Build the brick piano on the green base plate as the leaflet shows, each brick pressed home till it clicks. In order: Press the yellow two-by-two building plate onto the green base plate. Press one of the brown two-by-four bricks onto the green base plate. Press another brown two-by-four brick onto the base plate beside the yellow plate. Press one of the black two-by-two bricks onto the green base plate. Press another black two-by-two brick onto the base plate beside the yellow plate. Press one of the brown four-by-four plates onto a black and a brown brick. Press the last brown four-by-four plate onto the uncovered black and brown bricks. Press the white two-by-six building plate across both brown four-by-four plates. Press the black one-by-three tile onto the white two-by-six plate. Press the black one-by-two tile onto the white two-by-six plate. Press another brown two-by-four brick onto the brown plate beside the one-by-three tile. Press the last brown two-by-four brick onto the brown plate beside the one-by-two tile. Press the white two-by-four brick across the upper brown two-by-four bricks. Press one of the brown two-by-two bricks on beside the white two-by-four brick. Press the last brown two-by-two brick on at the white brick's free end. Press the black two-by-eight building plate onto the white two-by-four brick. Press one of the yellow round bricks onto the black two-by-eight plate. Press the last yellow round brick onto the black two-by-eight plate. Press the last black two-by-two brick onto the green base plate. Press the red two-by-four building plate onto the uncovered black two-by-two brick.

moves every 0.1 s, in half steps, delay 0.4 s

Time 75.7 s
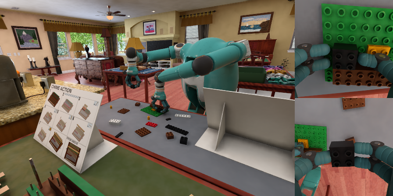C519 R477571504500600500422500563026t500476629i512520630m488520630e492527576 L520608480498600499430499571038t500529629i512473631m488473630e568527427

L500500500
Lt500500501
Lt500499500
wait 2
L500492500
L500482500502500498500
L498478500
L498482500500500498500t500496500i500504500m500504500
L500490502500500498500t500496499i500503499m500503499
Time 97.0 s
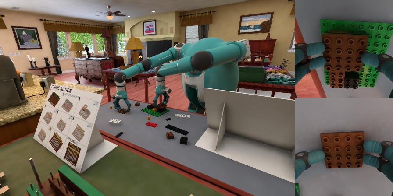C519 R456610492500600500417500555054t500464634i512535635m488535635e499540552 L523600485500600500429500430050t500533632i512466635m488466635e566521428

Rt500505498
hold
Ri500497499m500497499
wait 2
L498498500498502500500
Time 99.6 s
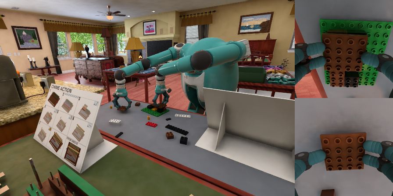C519 R457603492500600500406500533053t500465633i512535634m488535635e496535555 L523599485499600499427499431050t500533632i512466635m488466635e566521429

R525456516500438500500
R527456516500438500500e490472533
R527458516500438500500
R527458516500438500500
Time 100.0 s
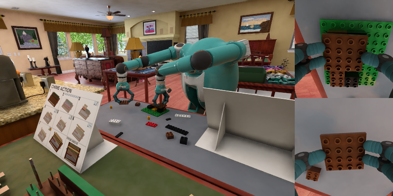C519 R461592494500600500401500486053t500465633i512535634m488535635e494531562 L523599485499600499427499431050t500533632i512466635m488466635e566521429

R527460518500440498500
R527458518502440498500
R527458516500438500500
R527458516500438500500
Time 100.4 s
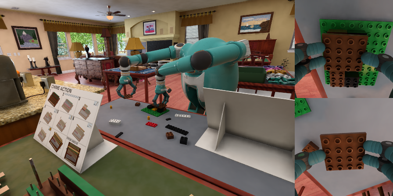C519 R467582498500600500419499442053t500465633i512535634m488535635e492526569 L523599485499600499427499431050t500533632i512466635m488466635e566521429

R527460516500438500500
R527458516502438500500
R527458516502438498500
R527460516500438498500e500474518
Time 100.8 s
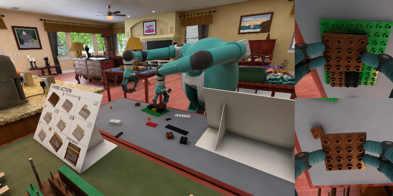C519 R473573502500600500454499411053t500465633i512535634m488535635e491521574 L523599485499600499427499431050t500533632i512466635m488466635e566521429

R527460516500438500500
R527458518500438500500
R529458517500438498500
R527458516502438500500e504460517
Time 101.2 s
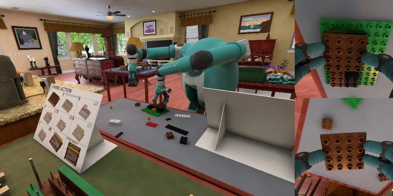C519 R479564506500600500500500400053t500465633i512535634m488535635e491516579 L523599485499600499427499431050t500533632i512466635m488466635e566521429

R527458516502438500500e504456517
R527458516500440500500e505470515
R527462516500440498500t500505499i500496500m500497500e505472515 L500502500
R523462516500446498500e507462516
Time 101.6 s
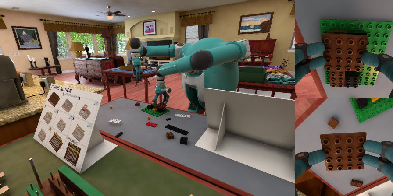C519 R485555509500600500546500411053t500465633i512535634m488535635e492510582 L523599485499600499427499431050t500533632i512466635m488466635e566521429

R520470513500454500500e506472512
R515480507500468500500
R509486506502482500500
R503494503502492500500
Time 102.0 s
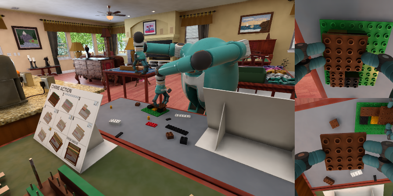C519 R491545513500600500581500441053t500465633i512535635m488535635e493502586 L522599485499600499427499431050t500533632i512466635m488466635e566521429

hold
hold
L498502500500498500500
L496506499
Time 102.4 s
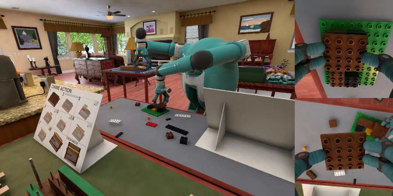C519 R494541515500600500592501460053t500465633i512535635m488535635e493500587 L522599485499600499427499431050t500533632i512466635m488466635e566521429

L496510499498498502500
L496508499
L498506500
L500508500
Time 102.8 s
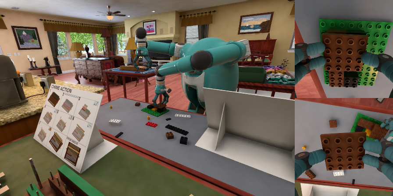C519 R493541515500600500592501460053t500465633i512535635m488535635e493500587 L522599485499600499428499431050t500533632i512466635m488466635e566521429

L500508500
hold
hold
L500512500502500498500t500494498i500506499m500505500
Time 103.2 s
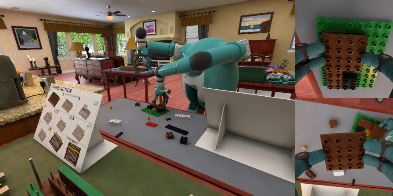C519 R493541515500600500592500460053t500465633i512535635m488535635e493500587 L522601485499600498428498430050t500533632i512466635m488466635e565522430

L500520500t500489496i500509497m500509498
L500526500502500498500i500510498m500509499
L500532500t500489497m500509498
L500534500500500498500i500510499
L500532500
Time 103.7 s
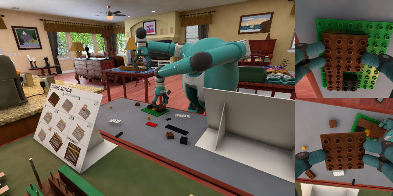C519 R494541515500600500592501460053t500465633i512535635m488535635e493500587 L522602485499600500428499430051t500533631i512466635m488466635e566523429

L502532500
L502532500
hold
hold
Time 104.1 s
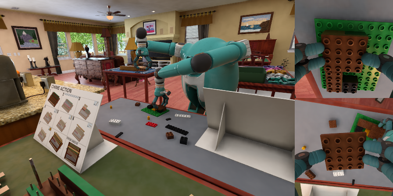C519 R494541515500600501592500460053t500465633i512535635m488535635e493501587 L521603485500600501428501430051t500533629i512465633m488465633e566524429

L502520500
L502510500496500501500t500492500i500508500m500508500
L502504500495500503500t500497500i500503500m500503500
L502500500t500501500i500499501m500499501
L500496500t500502502i500497503m500497503
L500494500498500502500t500502503i500495505m500495505
Lt500504505
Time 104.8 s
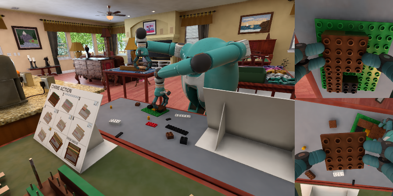C519 R493542515500600500592500460053t500465633i512535635m488535635e493501587 L522603485500600500428500430051t500534630i512466634m488466634e566524429

Lt500503505i500499502
Lm500500501
Lt500501502
Rt500504499i500495498m500496499
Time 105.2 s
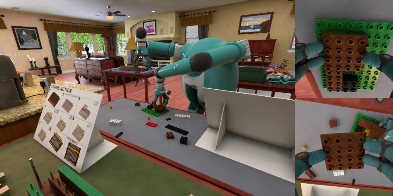C519 R493541515499600500592501460053t500465633i512535635m488535635e493500587 L522602485498600499428498430057t500536633i512462638m488462638e566523429

hold
L502502500
hold
hold
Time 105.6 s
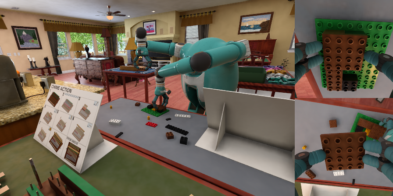C519 R493541515499600500592501460053t500465633i512535635m488535635e493500587 L522602485498600498428498430061t500539638i512461639m488461639e566523429

hold
R503510497500494500500 L500494500
R505520495500488500500 L502484500t500498498i500505494m500505494
R510538490500478498500 L505474497500502500500t500495493i500505493m500506493
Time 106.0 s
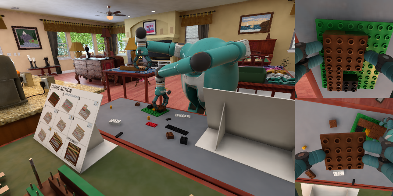C519 R493541515500600500592501460052t500465633i512534635m488534635e493500587 L522602485498600498428498430061t500539638i512461639m488461639e566523429

R516554485500468498500 L512468492500506498500i500505493m500505493
R521572480500456500500 L531472482500512498500i500504496m500504496
R524584477500450500500 L550478470502516498500t500499498i500504498m500504498
R524590475500448498500 L564482463502516498500t500499499
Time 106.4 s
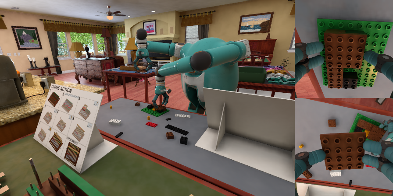C519 R495546514500600500595500469052t500465633i512534635m488534635e493503586 L522598485498600498428498431054t500537635i512466634m488466634e566521429

R524590475500446498500 L566484462500516498500t500498499
R526590475500446500500 L557492468500514498500t500497499
R526590475500446500500e500544473 L540502476500512498500t500499501i500502499m500502499
R526590475500446498500e502542472 L524510487500508498500t500499500i500500501m500501500
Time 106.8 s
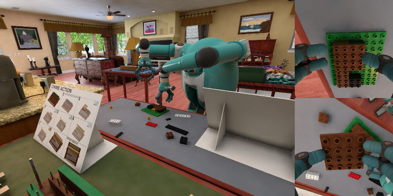C519 R500563509501600501600499505052t500465633i512534635m488534635e491513582 L532593479499600500421499439046t500534630i512470630m488470631e572516420

R524588477500448498500 L509514496500504500500t500499500
R519576482498454498500 L500510500500502500500i500500501m500499501
R515562487498462500500 Lt500499500
R508542492500474500500 L500502500
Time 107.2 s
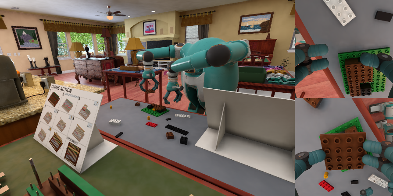C519 R506583504501600502589498545052t500465633i512534635m488534635e492523576 L542593474500600500416500446043t500532630i512471630m488472630e579515413

R503526497500486500500
R500512500500494500500
hold
R500500500
